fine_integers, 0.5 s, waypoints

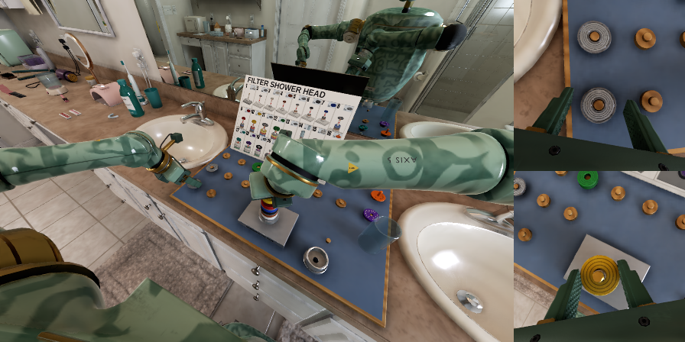R 414 112 149, 39 26 -88, 55 -83 0, 45. L 433 407 48, 45 -18 -88, -36 -93 1, 64. Base. Camera 157 34 493, 64 29 -71, 42 -91 0
41361,11205,14937,-27965,-8412,-6951,4530,43339,40674,4792,28986,-5386,7424,6368,0,0,0

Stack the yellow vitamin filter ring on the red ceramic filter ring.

41313,11175,13769,-27964,-8411,-6967,4092,43169,40508,3354,28986,-5383,7439,6368,0,0,0
